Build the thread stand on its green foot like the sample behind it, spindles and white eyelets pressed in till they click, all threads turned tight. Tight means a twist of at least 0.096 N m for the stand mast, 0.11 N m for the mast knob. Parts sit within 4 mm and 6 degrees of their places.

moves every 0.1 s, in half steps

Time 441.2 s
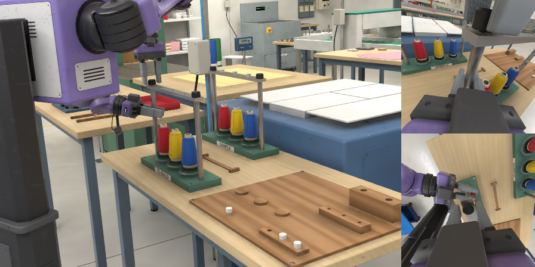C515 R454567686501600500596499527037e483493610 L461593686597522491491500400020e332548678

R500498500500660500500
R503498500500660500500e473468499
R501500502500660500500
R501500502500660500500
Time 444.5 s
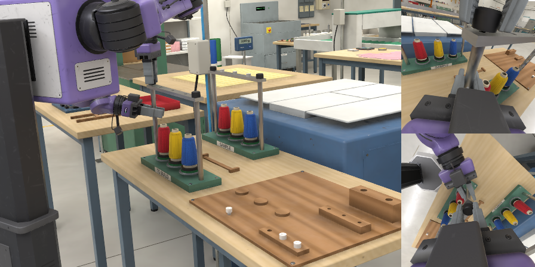C515 R454567687500600500519500598024e487501610 L461593686597522491491500400020e332548678

R504498499500336500500e514546499
R504498499500338500500
R504498499500338500500e507540502
R504498499500338500500
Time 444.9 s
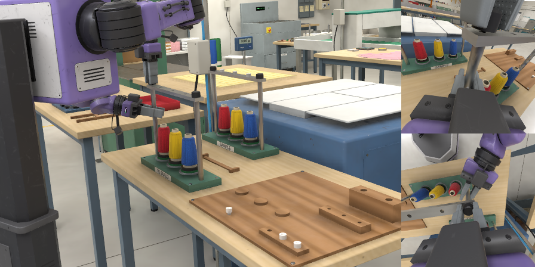C515 R454567687500600500441500581024e488507610 L461593686597522491491500400020e332548678

R506498501500338500500e504542502
R504498502500338500500
R504498502500340500500e498544501
R504498502500340500500
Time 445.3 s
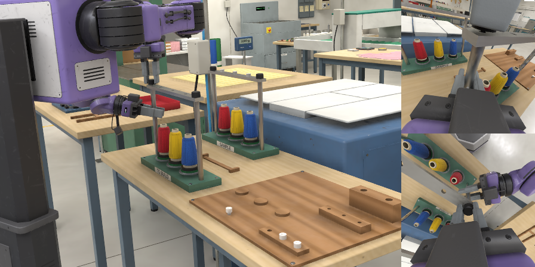C515 R454567686500600500401500512024e489512610 L461593686597522491491500400020e332548678

R504498502500340500500
R501498502500340500500e497534497
R501498502500364500500
R501498502500406500500
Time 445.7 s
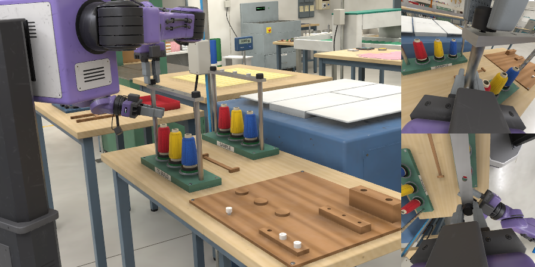C515 R454567686500600500422500437024e488517610 L461593686597522491491500400020e332548678

hold
hold
hold
hold
